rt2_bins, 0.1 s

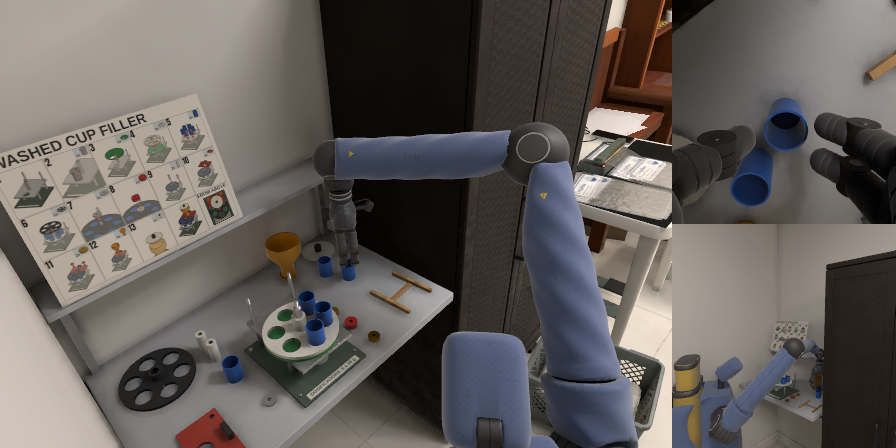R 761 14 83, 0 0 -100, -99 12 0, 43, tips 0 -34 176, 15 32 178, -15 32 178. Base. Camera -241 216 838, 83 -15 -54, -24 -97 -10

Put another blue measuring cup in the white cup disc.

0 128 128 123 128 128 128 183 128 128 128 128 128 128 128 128 128 128 128 128
